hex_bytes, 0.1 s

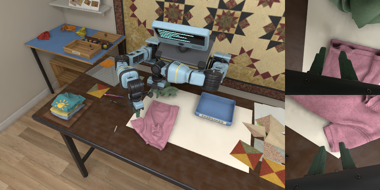R -45 827 740, 0 100 -2, 42 -1 -91, 29. L 71 838 908, -8 99 -9, 92 4 -39, 29. Base. Camera 900, -1 68 74, 100 1 0

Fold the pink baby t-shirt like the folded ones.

7FC7FE827800800800BD98007FB81B800800800BC2800800800
